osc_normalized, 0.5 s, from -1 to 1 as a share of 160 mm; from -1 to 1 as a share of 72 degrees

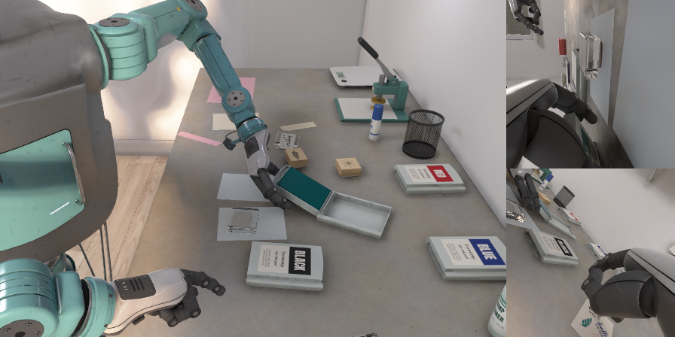R 524 61 79, 9 33 -94, 25 91 34, 0, tips 33 78 95, 29 110 121, 5 40 64. L 362 437 22, 63 34 -70, -56 82 -12, 77, tips 16 0 126, 22 -83 126, 4 -103 125. Camera 869 -140 575, -61 58 -54, 69 72 0

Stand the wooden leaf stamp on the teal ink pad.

[0.000, 0.000, 0.000, 0.000, 0.000, 0.000, 1.00, 0.000, 0.000, 0.000, 0.000, 0.000, 0.000, 0.000, 0.000, 0.000, -0.159, -0.056, -0.012, -0.054, 0.078, 0.000, -0.61, 0.002, -0.020, 0.000, 0.000, 0.008, 0.000, 0.001, 0.012, -0.004]
